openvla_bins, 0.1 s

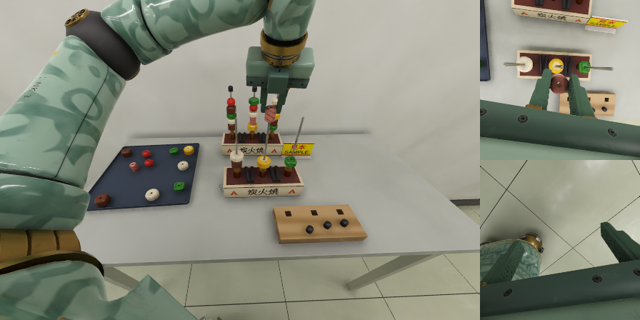R 505 556 397, 0 74 67, 87 33 -37, 110. L 73 -125 375, 5 42 90, 99 9 -10, 25. Base. Head 30 42. Camera 1276, 0 -74 -67

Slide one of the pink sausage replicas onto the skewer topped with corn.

128 128 128 128 128 128 255 129 126 130 128 128 128 48 128 128 128 128 128
